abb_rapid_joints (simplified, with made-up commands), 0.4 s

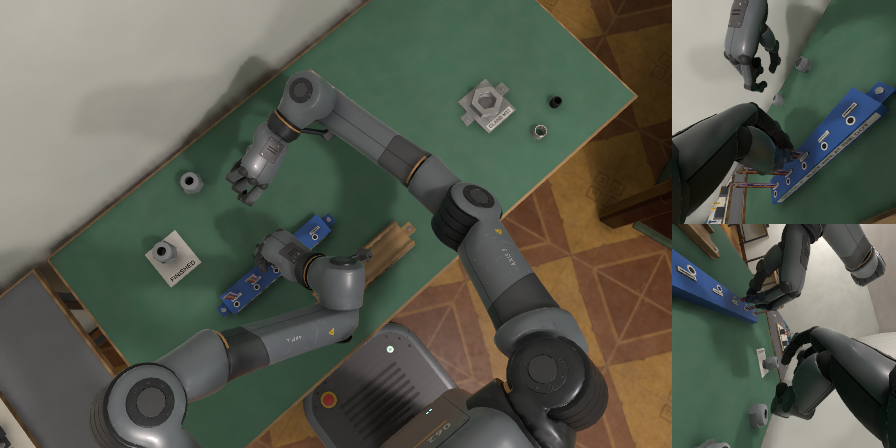R joints 48 30 -38 43 -58 81 41, 639 -68 101, 33 60 -73, -60 73 34, 15, tips 17 24 108, 26 68 109, 6 44 75, -13 40 67. L joints 99 19 -113 111 54 -90 119, 479 -29 65, 8 40 -91, -99 -6 -11, 0, tips 17 -42 122, 24 -54 124, 6 -54 124, -13 -49 121. Torso joints 627. Camera 317 -59 1057, 14 -11 -98, -62 -78 -1
T_ROB_R: MoveAbsJ [48.3,30.5,-37.6,42.9,-58.5,81.4,40.6], v10, fine, tool0;
T_ROB_R: g_MoveTo 15.5;
T_ROB_R: Set_thumb [17.2,24.0,107.6];
T_ROB_R: Set_index [25.9,68.4,109.2];
T_ROB_R: Set_middle [5.6,43.6,74.6];
T_ROB_R: Set_ring [-13.1,40.1,66.5];
T_ROB_L: MoveAbsJ [99.1,19.3,-113.4,111.4,54.3,-89.6,118.9], v10, fine, tool0;
T_ROB_L: g_MoveTo 0.0;
T_ROB_L: Set_thumb [17.0,-42.1,122.5];
T_ROB_L: Set_index [24.1,-53.9,124.1];
T_ROB_L: Set_middle [5.6,-54.2,124.3];
T_ROB_L: Set_ring [-12.7,-49.0,121.2];
Set_torso [627.4];

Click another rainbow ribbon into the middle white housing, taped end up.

T_ROB_R: MoveAbsJ [48.3,30.5,-37.6,42.9,-58.5,81.4,40.7], v10, fine, tool0;
T_ROB_R: g_MoveTo 15.4;
T_ROB_R: Set_thumb [17.9,24.0,107.6];
T_ROB_R: Set_index [26.1,68.8,108.5];
T_ROB_R: Set_middle [5.6,43.6,74.7];
T_ROB_R: Set_ring [-13.4,39.9,65.7];
T_ROB_L: MoveAbsJ [98.9,20.8,-113.9,112.4,52.8,-87.6,118.4], v20, fine, tool0;
T_ROB_L: Set_thumb [22.7,-72.2,106.7];
T_ROB_L: Set_index [22.6,-34.9,114.3];
T_ROB_L: Set_middle [5.6,-40.9,117.3];
T_ROB_L: Set_ring [-12.9,-49.3,121.2];
